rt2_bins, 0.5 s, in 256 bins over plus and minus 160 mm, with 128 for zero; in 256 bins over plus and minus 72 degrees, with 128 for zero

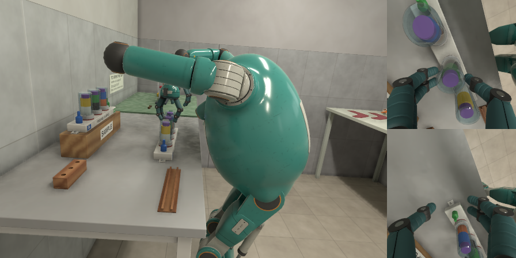R 362 -280 152, 0 0 -100, -99 15 0, 60, tips 0 -39 145, 12 38 147, -12 38 147. L 326 -34 125, 0 0 -100, -98 20 0, 48, tips 0 32 145, 12 -33 147, -12 -32 147. Base. Camera -35 958 386, 23 -93 -28, -96 -26 7

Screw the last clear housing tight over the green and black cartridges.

0 128 128 128 128 128 128 133 128 128 128 128 128 128 128 128 128 128 165 175 128 128 128 93 128 140 128 128 117 128 128 116 128 128 128 128
